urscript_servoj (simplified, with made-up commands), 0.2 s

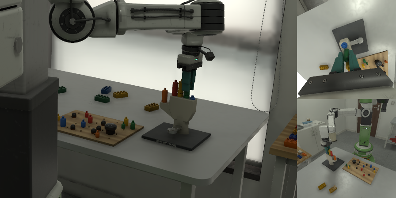R joints 71 92 -102 97 91 -77 -36, 822 -288 191, 0 0 -100, -88 47 0, 19. Torso joints 418. Base. Camera -857 -366 651, 95 12 -29, 15 -99 6
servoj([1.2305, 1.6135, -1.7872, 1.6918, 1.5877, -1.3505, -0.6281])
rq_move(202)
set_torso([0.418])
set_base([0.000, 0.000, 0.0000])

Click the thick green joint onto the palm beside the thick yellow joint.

servoj([1.2295, 1.6141, -1.7845, 1.6902, 1.5886, -1.3544, -0.6281])
rq_move(172)
set_base([0.000, 0.000, 0.0001])
